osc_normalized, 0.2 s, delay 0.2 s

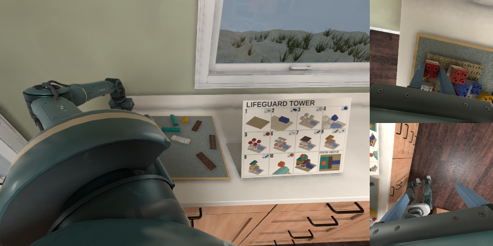R 384 -273 465, 0 0 -100, 0 -100 0, 110. L 147 794 55, 10 16 -98, 83 -56 -1, 31. Base. Head 57 37. Camera 76 72 497, 43 67 -60, 84 -54 0

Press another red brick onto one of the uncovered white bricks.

[0.000, 0.000, 0.000, 0.000, 0.000, 0.000, -1.00, 0.000, 0.000, 0.000, 0.003, 0.001, -0.005, 0.17, 0.000, 0.000, 0.000, 0.000, 0.000]
